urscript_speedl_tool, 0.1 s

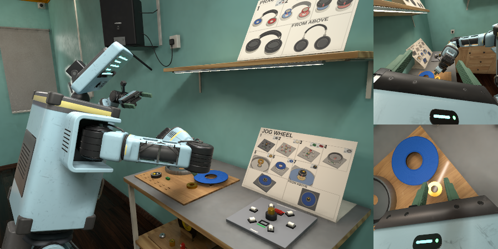R 8 445 1141, 54 83 11, 21 -1 -98, 40. L -235 119 1309, 75 7 -65, -63 36 -69, 110. Base. Camera 538, -1 19 98, 100 5 0

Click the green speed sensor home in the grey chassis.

speedl(in_tool([-0.115, -0.195, -0.049, 0.35, 0.04, -0.48]), a=5) # right
rq_move(163) # right
speedl(in_tool([0.000, 0.000, 0.000, 0.00, 0.00, 0.00]), a=5) # left
rq_move(0) # left
set_base([0.000, 0.000, 0.00])
